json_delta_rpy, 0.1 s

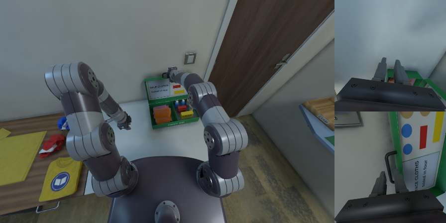R 738 -19 323, 84 21 -50, -49 -11 -86, 24. L 370 263 173, 12 -3 -99, 97 21 11, 24. Base. Head 0 54. Camera 15 1 842, 58 0 -81, 0 -100 0

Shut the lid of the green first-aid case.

{"right": {"position": {"x": 6.1, "y": 0.9, "z": -2.1}}}
